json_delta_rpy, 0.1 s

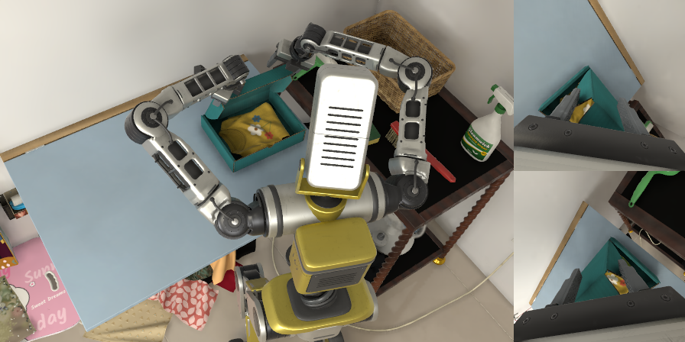R 572 -33 233, 40 24 -88, -25 -90 -36, 67. L 503 163 232, 46 6 -89, 76 -54 36, 68. Base. Camera -592 379 1460, 54 -17 -82, -21 -98 7

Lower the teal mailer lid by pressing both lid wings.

{"right": {"position": {"x": -6.4, "y": -2.7, "z": -5.5}, "grip": 0.60}, "left": {"position": {"x": -6.6, "y": -2.2, "z": -5.7}}}
